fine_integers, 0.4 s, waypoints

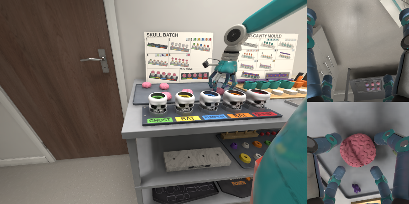R 285 -612 35, 0 1 -100, -16 -99 -1, 61, tips 0 -37 123, 38 0 123, 0 37 123, -37 0 123. L 396 370 265, 0 0 -100, 0 -100 0, 126, tips 0 73 123, 73 0 123, 0 -73 123, -73 0 123. Base. Head -41 29. Camera 145 -60 213, 66 -58 -48, -66 -75 0
28525,-61197,3510,-31268,2450,-16,6142,0,-3744,12250,3768,0,12303,0,3738,12286,-3730,0,12307,39611,37019,26523,31408,17,-41,12610,0,7273,12311,7280,0,12308,0,-7277,12309,-7279,0,12308,0,0,0,-7222,4982

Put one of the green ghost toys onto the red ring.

28543,-61180,5860,-31258,2441,-21,6180,0,-3690,12248,3786,0,12299,0,3760,12285,-3749,0,12305,39586,37033,26528,31406,16,-35,12610,0,7273,12312,7281,0,12308,0,-7277,12309,-7279,0,12308,11,-4,3,-7220,4982
